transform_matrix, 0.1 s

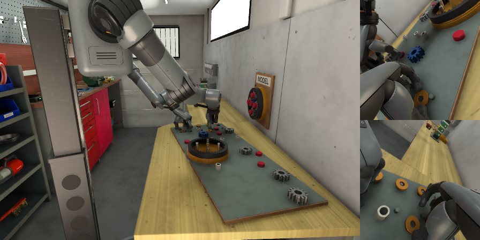R 584 126 885, -1 0 -100, 57 82 0, 28, tips 17 16 108, 27 77 109, 6 44 75, -13 40 67. L 448 184 864, 0 0 -100, -71 71 0, 14, tips 18 -25 108, 26 -65 109, 6 -44 70, -13 -41 62. Base. Camera -20 -846 1278, 38 88 -29, 92 -40 -2
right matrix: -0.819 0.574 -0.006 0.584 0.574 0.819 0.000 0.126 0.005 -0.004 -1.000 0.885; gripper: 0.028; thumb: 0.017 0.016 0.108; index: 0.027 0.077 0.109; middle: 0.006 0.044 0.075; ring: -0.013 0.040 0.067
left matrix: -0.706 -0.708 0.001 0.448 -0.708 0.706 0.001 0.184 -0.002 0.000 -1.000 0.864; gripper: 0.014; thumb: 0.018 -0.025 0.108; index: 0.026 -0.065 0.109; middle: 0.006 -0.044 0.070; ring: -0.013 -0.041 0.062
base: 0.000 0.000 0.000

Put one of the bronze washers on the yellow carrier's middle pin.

right thumb: 0.017 0.017 0.108; index: 0.026 0.077 0.109
left matrix: -0.706 -0.708 0.002 0.448 -0.708 0.706 0.001 0.184 -0.002 -0.001 -1.000 0.867; gripper: 0.000; thumb: 0.018 -0.028 0.107; index: 0.026 -0.060 0.107; middle: 0.006 -0.044 0.067; ring: -0.013 -0.041 0.059
